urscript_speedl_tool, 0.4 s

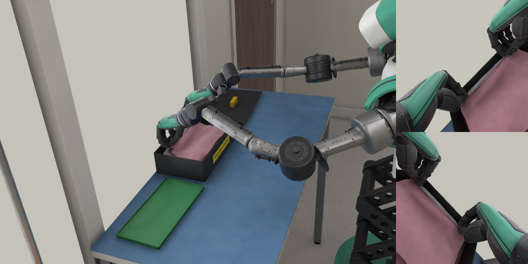R -77 760 1442, -20 98 2, -97 -20 13, 0, tips 14 46 122, 19 57 125, 4 54 124, -12 51 121, -28 54 109. L -149 754 1287, -17 98 13, 76 21 -61, 0, tips 12 -45 121, 21 -44 124, 2 -48 126, -13 -47 122, -28 -49 109. Base. Camera 849, -4 49 87, 100 8 0

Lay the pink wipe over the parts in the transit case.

speedl(in_tool([0.000, 0.002, 0.002, 0.00, 0.00, 0.00]), a=5) # right
rq_move(255) # right
set_thumb([0.000, 0.000, 0.000]) # right
set_index([0.000, 0.000, 0.000]) # right
set_middle([0.000, 0.000, 0.000]) # right
set_ring([0.000, 0.000, 0.000]) # right
set_little([0.000, 0.000, 0.000]) # right
speedl(in_tool([0.000, -0.002, -0.002, 0.00, 0.00, 0.00]), a=5) # left
rq_move(255) # left
set_thumb([0.000, 0.000, 0.000]) # left
set_index([0.000, 0.000, 0.000]) # left
set_middle([0.000, 0.000, 0.000]) # left
set_ring([0.000, 0.000, 0.000]) # left
set_little([0.000, 0.000, 0.000]) # left
set_base([0.000, 0.000, 0.000])
